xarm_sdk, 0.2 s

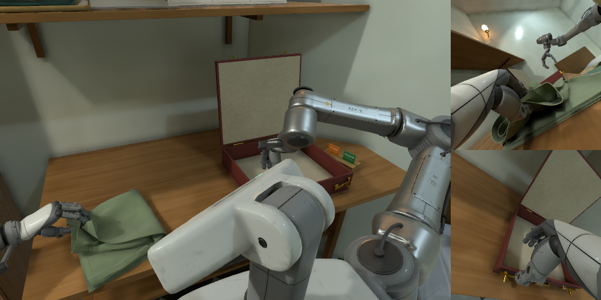R 516 -250 154, 0 0 -100, 98 -17 0, 69, tips 12 9 134, 25 93 136, 7 94 136, -11 94 131. L 580 302 48, 20 -75 -64, -16 62 -77, 2, tips 18 -44 133, 25 -62 135, 6 -62 135, -11 -61 131. Base. Camera -101 115 659, 81 -28 -52, -32 -95 1
right.set_servo_cartesian([515.5, -249.8, 153.7, -179.8, -0.1, 80.1])
right.set_gripper_position(564)
right.move_thumb(11.7, 8.6, 134.4)
right.move_index(25.1, 93.3, 135.5)
right.move_middle(6.7, 93.9, 135.5)
right.move_ring(-11.3, 94.5, 131.2)
left.set_servo_cartesian([580.0, 301.9, 48.0, -129.6, -0.1, -165.3])
left.set_gripper_position(15)
left.move_thumb(17.6, -44.1, 133.0)
left.move_index(24.8, -62.4, 135.3)
left.move_middle(6.3, -61.9, 135.1)
left.move_ring(-11.2, -60.8, 131.1)
base.move(0.0, 0.0, 0.0)

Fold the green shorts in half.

right.set_servo_cartesian([515.4, -250.1, 153.7, -179.7, -0.1, 80.2])
right.set_gripper_position(568)
right.move_thumb(11.9, 9.0, 134.4)
right.move_index(25.0, 93.1, 135.5)
right.move_middle(6.7, 93.3, 135.6)
right.move_ring(-11.3, 94.7, 131.2)
left.set_servo_cartesian([580.0, 302.0, 48.1, -129.6, -0.1, -165.3])
left.set_gripper_position(77)
left.move_thumb(16.3, -37.0, 134.1)
left.move_index(24.9, -61.9, 135.2)
left.move_middle(6.5, -61.7, 134.7)
left.move_ring(-11.2, -62.9, 131.2)
